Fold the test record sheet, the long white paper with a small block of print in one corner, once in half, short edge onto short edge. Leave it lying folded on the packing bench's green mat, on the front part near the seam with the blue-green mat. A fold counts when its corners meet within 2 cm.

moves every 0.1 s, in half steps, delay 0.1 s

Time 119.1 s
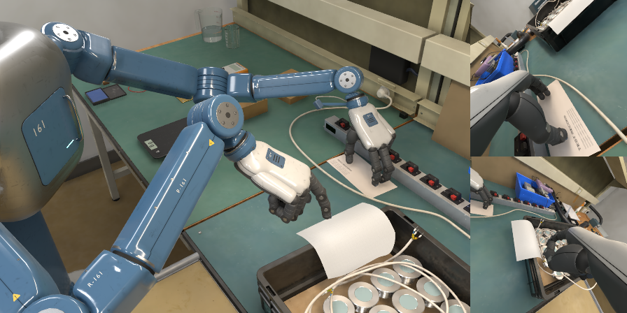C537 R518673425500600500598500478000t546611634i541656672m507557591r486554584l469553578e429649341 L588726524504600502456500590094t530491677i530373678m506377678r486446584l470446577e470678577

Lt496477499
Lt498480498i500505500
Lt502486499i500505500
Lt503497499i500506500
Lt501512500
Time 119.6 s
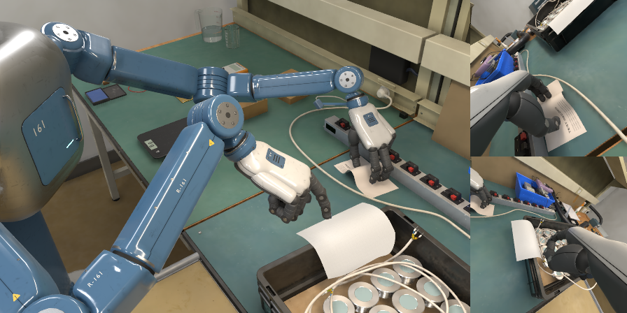C537 R518673424500600500598500478000t546611634i541656672m507557591r486554584l469553578e429649341 L588725523505600502456501590059t526463676i531384678m506381678r486446584l470446577e470678577

hold
Lt504524501
Lt505528501
Lt504526501i500503500
L497508503i500505499
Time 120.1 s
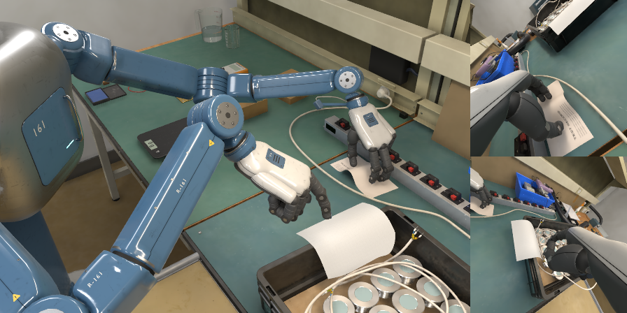C537 R518673424500600500598500478000t546611634i541656672m507557591r486554584l469553578e429649341 L588725523505600502456501590082t531488677i531387678m506381678r486446584l470446577e470678577

Lt499497501i500505500
Lt498483500
Lt495476500i500504500
hold
Lt496490500
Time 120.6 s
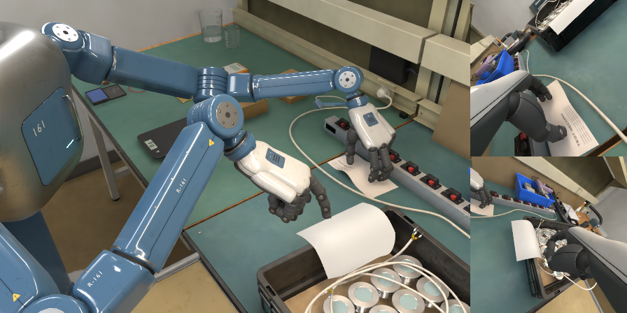C537 R518673425500600500598500478000t546611634i541656672m507557591r486554584l469553578e429649341 L588725524504600502456500590077t529484677i531392678m506381678r486446584l470446577e470678577

L497508497t499499500i500501500
Lt502503500i500498500
Lt503496499i500501500
R498498500 Lt508518499i500499500
Lt508520498
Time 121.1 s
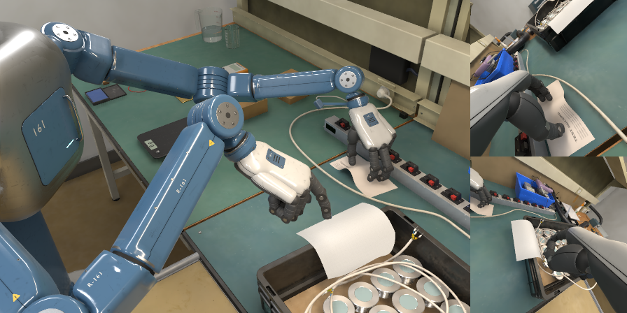C537 R518673424500600500598500478000t546611634i541656672m507557591r486554584l469553578e429649341 L588725524504600502456500590074t529483677i531394677m506381678r486446584l470446577e471678577

Lt508519498
L496506499t502513498
Lt496504500
R498498499 Lt494498501
Lt495495501
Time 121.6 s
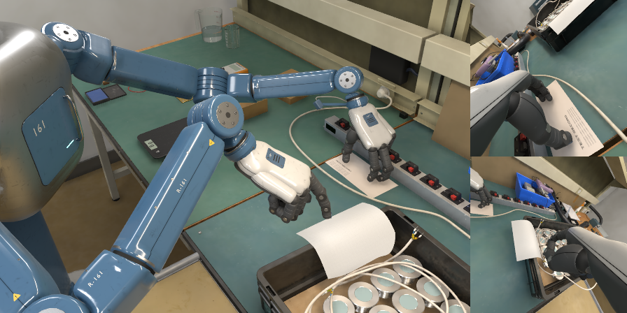C537 R518673425500600500598500478000t546611634i541656672m507557591r486554584l469553578e429649341 L588726523505600501456501590096t536505675i530394677m506381678r486446584l470446577e470678577

Lt498496501
L496506501
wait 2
Li500498500m500497500
L496506499i500489501m500491500
Li499489501
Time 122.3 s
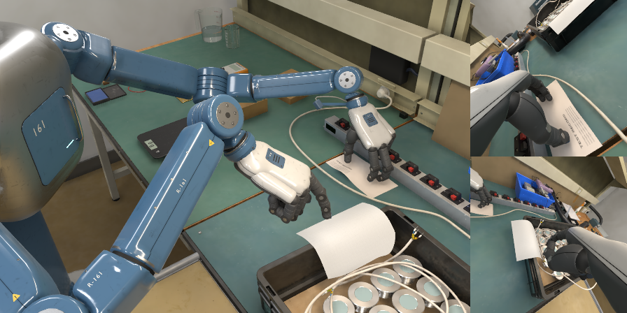C537 R518673424500600500598500478000t546611634i541656672m507557591r486554584l469553578e429649341 L588726524505600501456501590093t532501676i530394677m506381678r486446584l470446577e470678577

Li498489500
L498506499i498489500
Li499489500
Lt500499500i501489500
Li503489500
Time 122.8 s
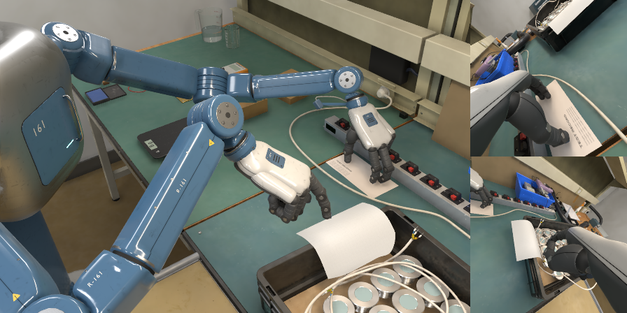C537 R518673424500600500598500478000t546611634i541656672m507557591r486554584l469553578e429649341 L588726524505600501456501590102t531501677i528383677m506372678r486446584l470446577e470678577

Li505489499
Li506489499
Lt499498500i504492499m500500501
Li499501500
Li496506501m500499502
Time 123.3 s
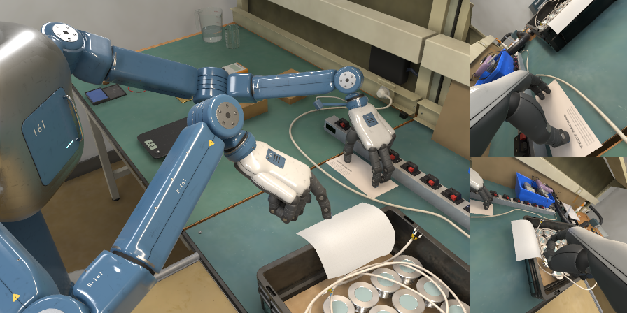C537 R518673424500600500598500478000t546611634i541656672m507557591r486554584l469553578e429649341 L588726523505600502456501590111t531501676i535365676m506373678r486446584l470446577e470678577

hold
Lm500498501
Li499501500
L498504499m499496500
L498498499
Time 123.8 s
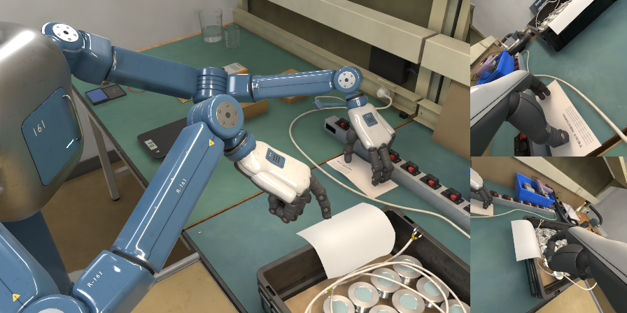C537 R518673424500600500598500478000t546611634i541656672m507557591r486554584l469553578e429649341 L588726524505600501456501590107t531501676i530372677m506373678r486446584l470446577e470678578

L498492499m499495499
L496490499500496500500
L496490501500492500500m501501499
L496494501502490500500t499498500m501503500
Lt499497501i500500501
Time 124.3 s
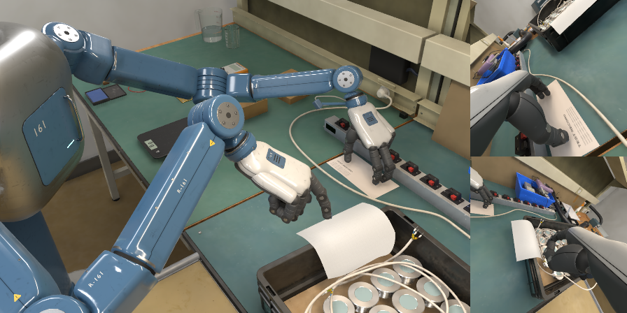C537 R518673425500600500598500478000t546611634i541656672m507557591r486554584l469553578e429649341 L588725524505600502452500588107t531499676i530372677m506370677r486446584l470446577e469679579

L496498499500498500500m500502501
hold
Lt500499500m500501500
L498494499
L498490499502498500500
L498488499
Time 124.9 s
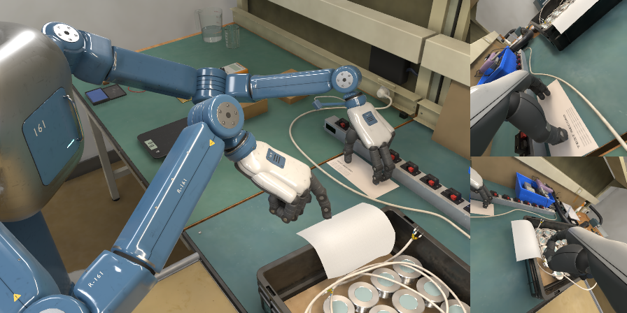C537 R518673425500600500598500478000t546611634i541656672m507557591r486554584l469553578e429649341 L588724524505600502451500587102t530496677i530372678m506373678r486446584l470446577e469679579

hold
hold
hold
L499498496
L499500494500500498500
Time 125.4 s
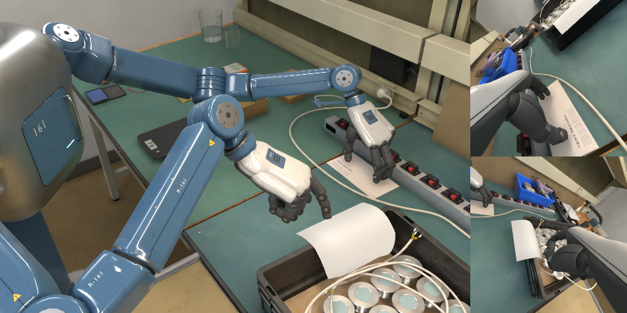C537 R518673425500600500598500478000t546611634i541656672m507557591r486554584l469553578e429649341 L588724524505600503450500587102t530496677i530372678m506373678r486446584l470446577e469679579

L499502496
L498506499
L498506499
L498506499
L498502499
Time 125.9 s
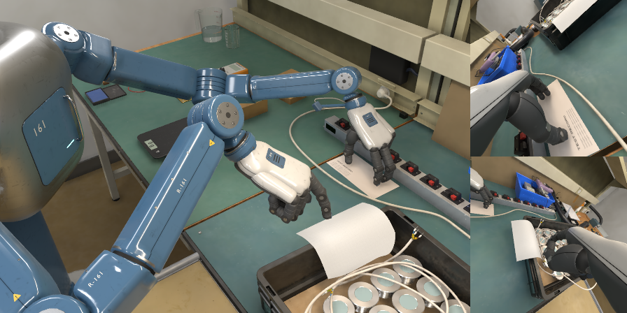C537 R518673425500600500598500478000t546611634i541656672m507557591r486554584l469553578e429649341 L588726523505600503450500587103t530496677i530372678m506373678r486446584l470446577e469680579

L496502499
L496506499i499501500
Lt500499499
Li500502500
L498506500t500498499
hold
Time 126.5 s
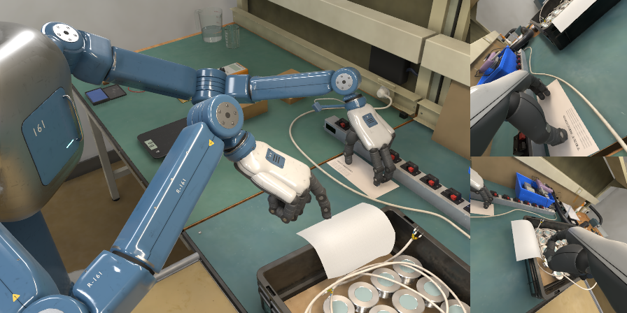C537 R518673424500600500598500478000t546611634i541656672m507557591r486554584l469553578e429649341 L588726523505600502450501587103t530497676i529372678m506373678r486446584l470446577e469680578

Lt500497501
Lt502496502i501503501
Lt503496502
Lt503496502
L496508499502500500500t503496501i500503500
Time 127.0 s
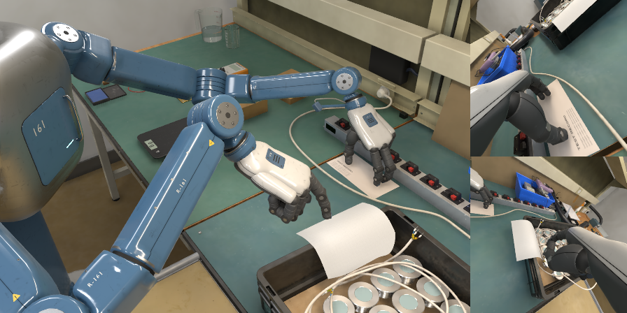C537 R518673424500600500598500478000t546611634i541656672m507557591r486554584l469553578e429649341 L588725523505600503450500587102t531496678i531373679m506373678r486446584l470446577e469679578

L496510499i499503500
Lt502497498i498503499
hold
Lt498501499i499500500
Lt496501500i500500501
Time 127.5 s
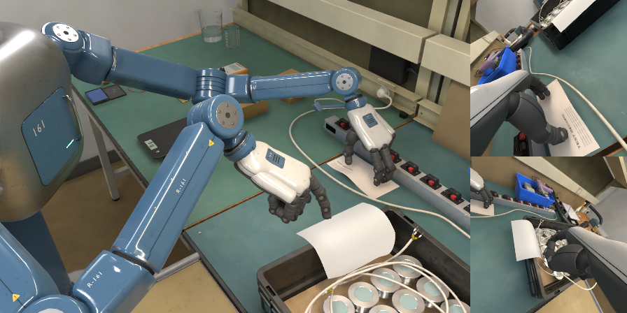C537 R518673424500600500598500478000t546611634i541656672m507557591r486554584l469553578e429649341 L588726523506600503450500587101t531495676i529373677m506373678r486446584l470446577e469680578

Lt494502500i501501501
Li501501501
Lt498500501
Lt501499501i501500501
Lt503498501i500509500m500509500
